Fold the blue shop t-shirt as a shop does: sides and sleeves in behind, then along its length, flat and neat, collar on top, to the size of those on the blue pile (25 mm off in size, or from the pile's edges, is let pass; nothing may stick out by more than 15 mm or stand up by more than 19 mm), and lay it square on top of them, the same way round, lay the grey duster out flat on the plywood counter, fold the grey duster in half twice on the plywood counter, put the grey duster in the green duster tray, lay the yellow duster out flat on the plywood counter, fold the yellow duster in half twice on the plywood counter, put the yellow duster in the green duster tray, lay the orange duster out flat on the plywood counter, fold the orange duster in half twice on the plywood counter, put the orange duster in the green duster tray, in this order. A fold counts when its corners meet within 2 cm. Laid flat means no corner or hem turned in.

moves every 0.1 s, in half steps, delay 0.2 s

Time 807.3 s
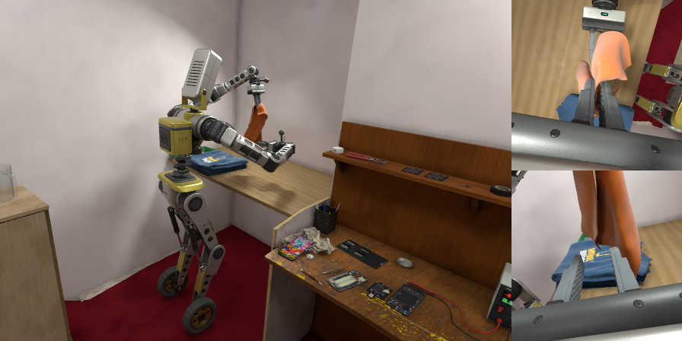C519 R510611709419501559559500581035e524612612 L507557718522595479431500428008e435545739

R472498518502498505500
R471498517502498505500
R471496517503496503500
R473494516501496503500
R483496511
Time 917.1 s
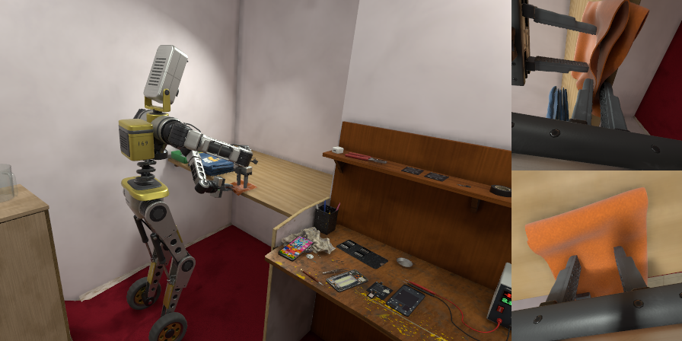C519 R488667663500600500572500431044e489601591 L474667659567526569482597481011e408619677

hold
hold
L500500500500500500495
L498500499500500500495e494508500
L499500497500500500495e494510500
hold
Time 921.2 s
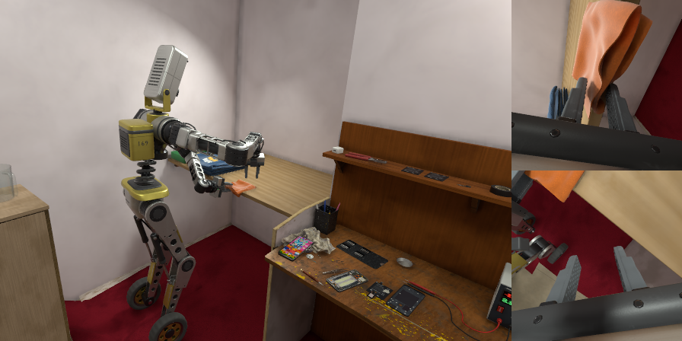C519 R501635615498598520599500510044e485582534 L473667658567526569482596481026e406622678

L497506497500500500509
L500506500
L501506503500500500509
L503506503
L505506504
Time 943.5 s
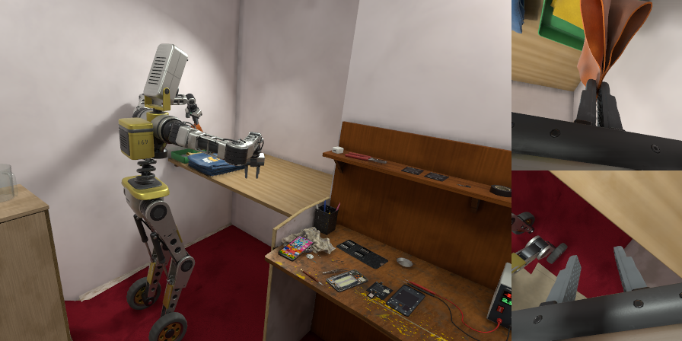C519 R501635615498598521599499511044e485581534 L396603799509584554411482542004e332560729

L493508508
hold
hold
hold
hold
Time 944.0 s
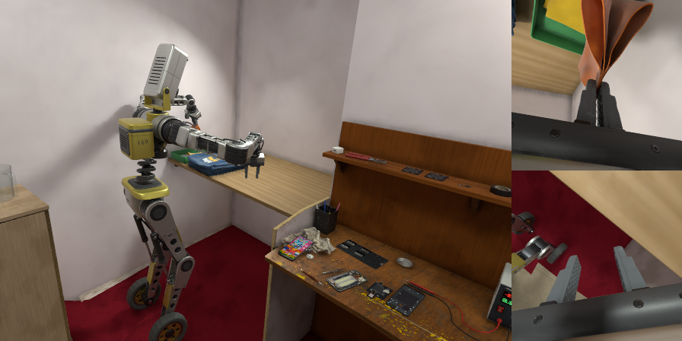C519 R501635615498598521599500511044e485581534 L394606803508585552411482543004e333560729

hold
L500500500
hold
hold
hold
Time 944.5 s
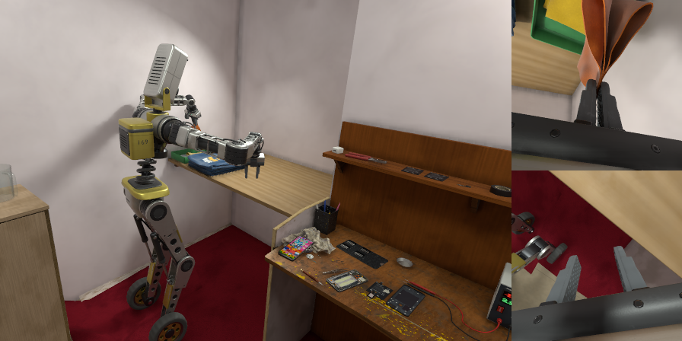C519 R501635615498598521599500511044e485581534 L394606803508585552411482543004e333560729

hold
L495508507501500503500
L493518513502500505500
L493522514504502506500
L493520514504502506500
L491518514504500506500e506496500
L491518514504500506500
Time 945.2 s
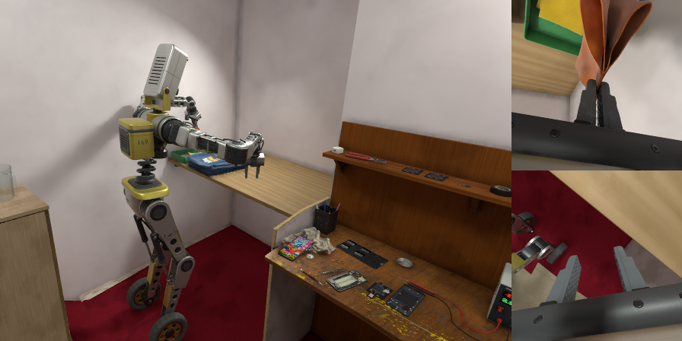C519 R501635615498598521599500511044e485581534 L393609805506584554412479543004e334561729

L493518514504500506500
L493520514504502506500
L491520514504502506500
L491520514504500506500
L491520514504500506500
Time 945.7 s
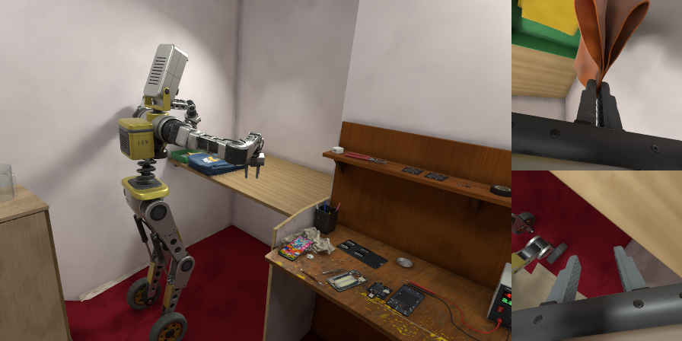C519 R501635615498598521599500511044e485581534 L391614809502582557414473542004e336562730

L493518514504500506500
L497510509
L499504502
hold
hold
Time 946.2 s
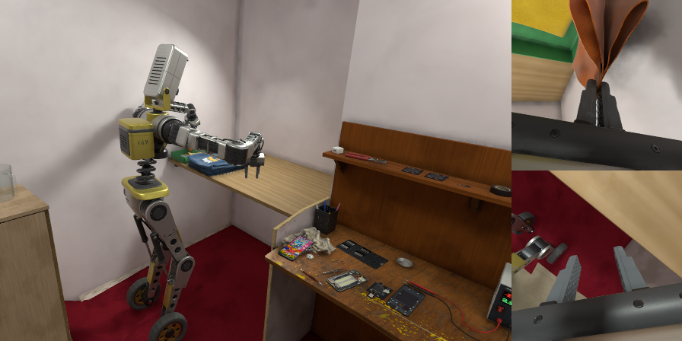C519 R501635615498598521599499511044e485581534 L389619812498580560415467541004e338563731

hold
hold
hold
hold
hold
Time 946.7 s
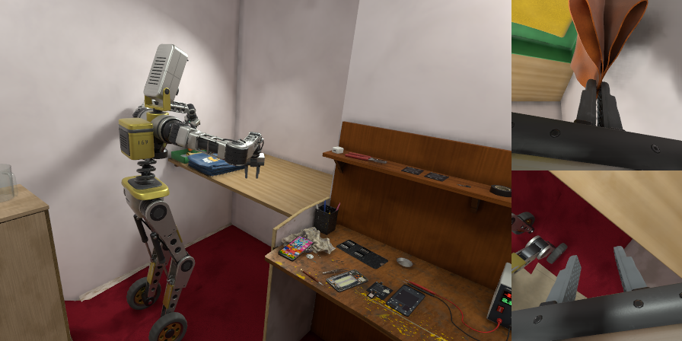C519 R501635615498598521599500511044e485581534 L389619812498580560415468541004e338563731

hold
hold
hold
hold
L503506499
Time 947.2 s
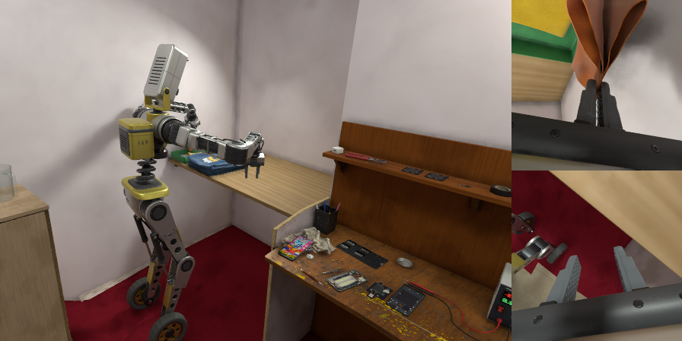C519 R501635615498598521599500511044e485581534 L389619812498580560415468541004e338563731

L503512499
L505516498
L508516496e503516503
L513518494500498500500e506514502
L515520493
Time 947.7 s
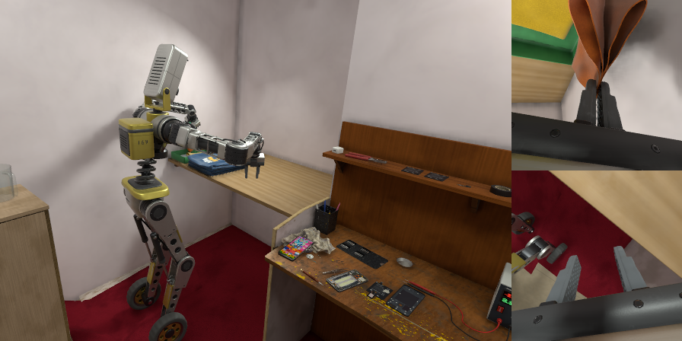C519 R501635615498598521599500511044e485581534 L390622812498580560415468541004e338565731

L522518491501496498500
L525520490499496497500
L524520492499496497500
L519520494499494497500
L518520496500494500500
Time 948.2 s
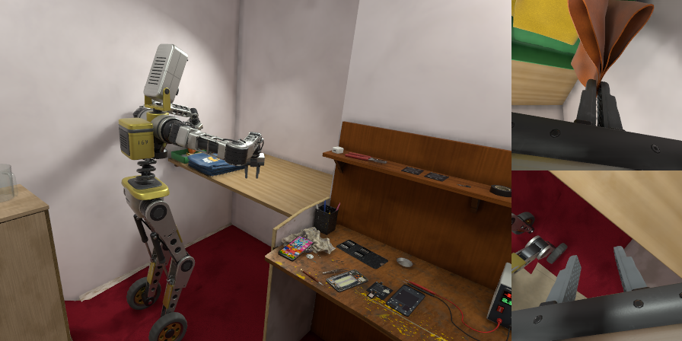C519 R501635615498598521599499511044e485581534 L394626810498580559413469539004e342566732

L518520496500494500500
L518520498500494500500
L518520498499494497500
L516522497499494497500
L516522497498494499500
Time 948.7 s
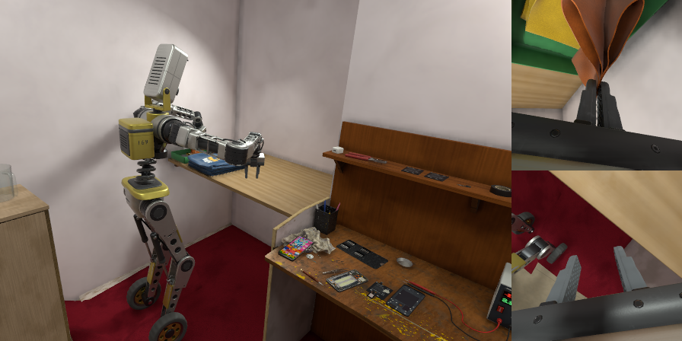C519 R501635615498598521599500511044e485581534 L400632808495581559411470534004e348568732

L518522498498496499500
L518522498498496499500
L515524499498494499500
L513522498
L509514499500498500500
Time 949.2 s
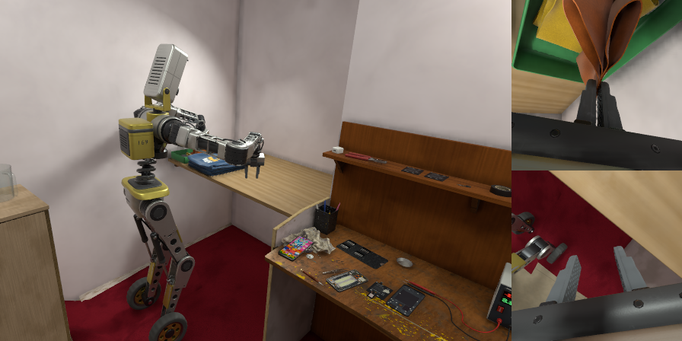C519 R501635615498598521599500511044e485581534 L404638808494582557409472530004e355571732

hold
hold
L500500500
L500498500
L493490502502502501500
L486480504502504501500
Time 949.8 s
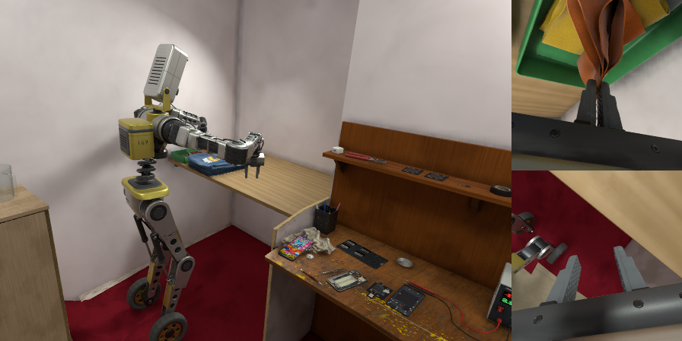C519 R501635615498598521599500511044e485581534 L406641807492582556408472528004e358573732

L484474503502504501500
L483472505502504501500
L482474504501506503500
L480474503
L479472505502504501500e475482498
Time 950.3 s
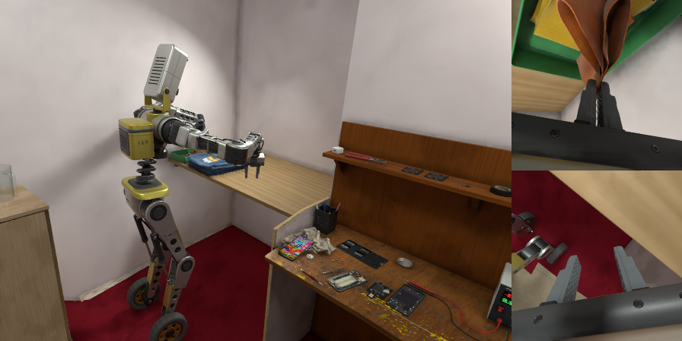C519 R501635615498598521599500511044e485581534 L402635808494581558409471531004e353571733

L479470505502504501500
L475470506
L475472506499502502500
L476472507499504502500
L478476507501504503500
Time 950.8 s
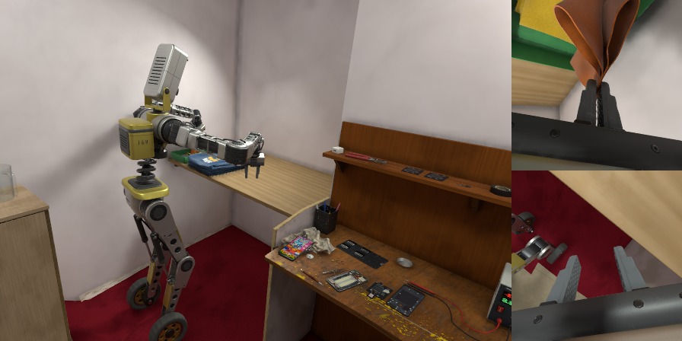C519 R501635615498598521599500511044e485581534 L396627810495581559411470534004e346567732

L480478508501502503500
L483480507
L483482507499502502500
L485484507
L487486506501502503500
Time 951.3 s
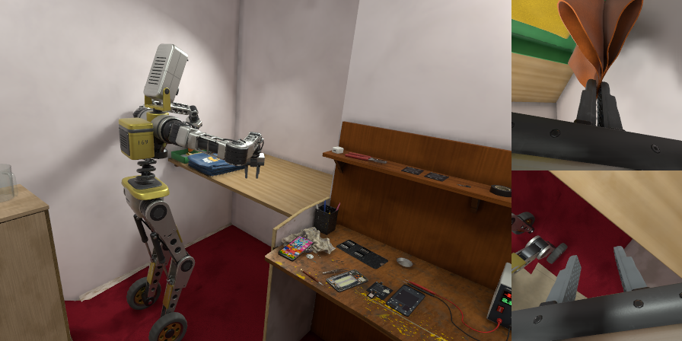C519 R501635615498598521599500511044e485581534 L391621812495581559412469536004e341565731

L490488505
L492494504
hold
hold
hold
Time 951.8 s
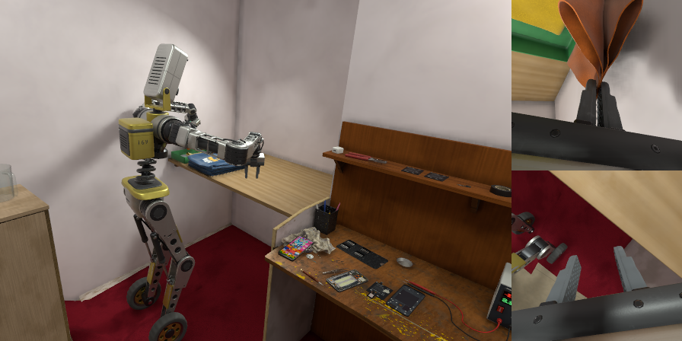C519 R501635615498598521599500511044e485581534 L388618813495580559413467537004e339565731

hold
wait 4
L503502497
L506504496500498500500
L508506496
L507510498500498500500
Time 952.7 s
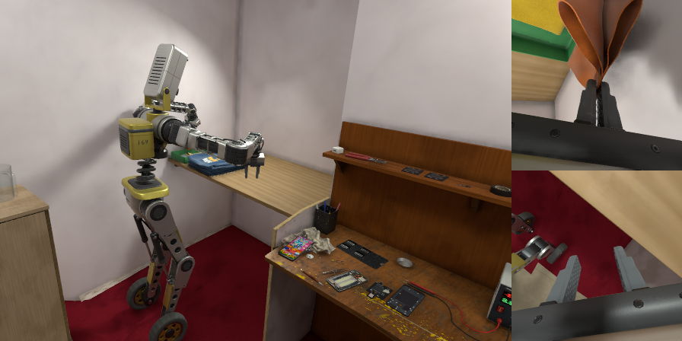C519 R501635615498598521599500511044e485581534 L388619813495580559413467537004e339565731

L507514498500496500500
L509516499500494500500
L508518501502494501500
L508520501502492501500
L510520501500488500500
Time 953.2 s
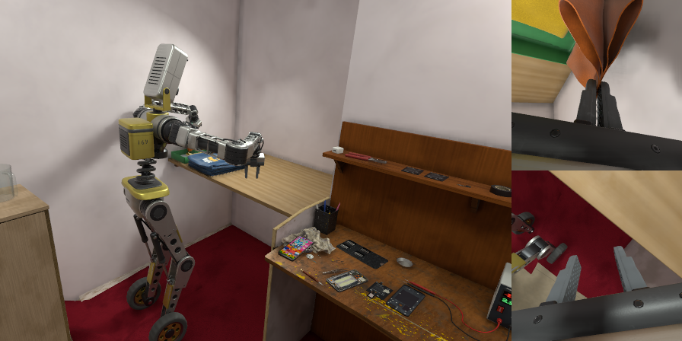C519 R501635615498598521599499511044e485581534 L390622812493580559412468534004e342565732

L516520502498486499500
L521520501499484497500
L521520501501484498500
L520520503501486498500
L520520503501488498500
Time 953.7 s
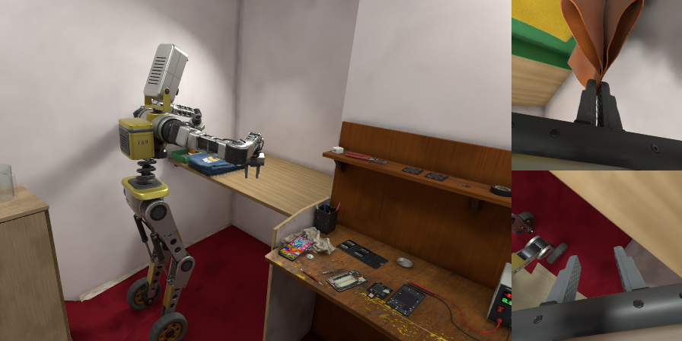C519 R501635615498598521599499511044e485581534 L394627813487581558408468524004e350568732

L518520502501488498500
L518522504499488497500
L518522504499490497500
L516524503499492497500
L514524503499492497500
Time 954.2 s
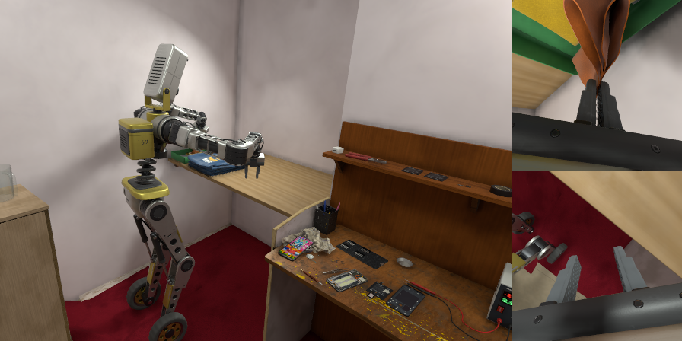C519 R501635615498598521599499511044e485581534 L399633813482581556405471512004e361572732

L512522502499494497500
L510518501498496499500
L508516501
L509514499
L506512500
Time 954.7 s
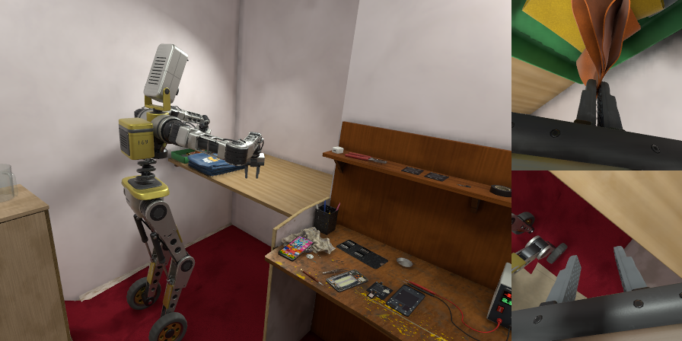C519 R501635615498598521599499511044e485581534 L403639814480582553404473507004e369577730

L503506499
hold
hold
hold
hold
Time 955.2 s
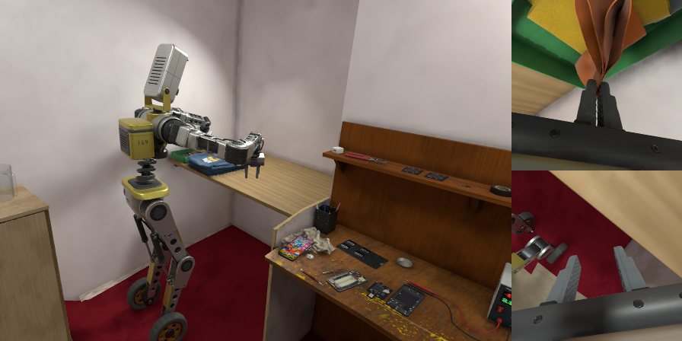C519 R501635615498598521599500511044e485581534 L404642814480582553404472507004e372579730

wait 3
L498500499 B502500500
L495500496 B504500500
L492500493 B506500500
L487500489e472480507 B508500500
L483500488 B510500500
L480502484 B512500500
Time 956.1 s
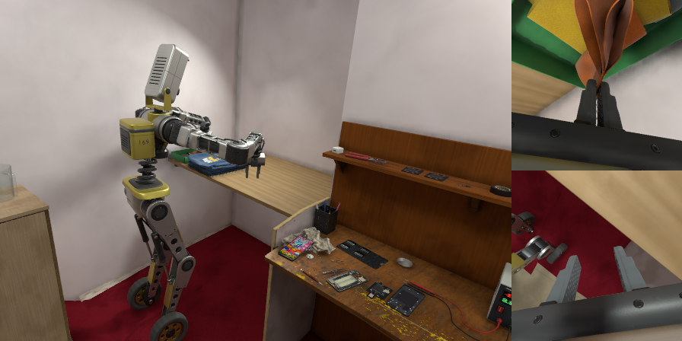C519 R503635616498598521599500511044e486581535 L404642814480582553404472507004e370578731

L479502482 B513500500
L477500481 B514500500
L476500479 B515500500
L476500479 B515500500
L477500481 B515500500
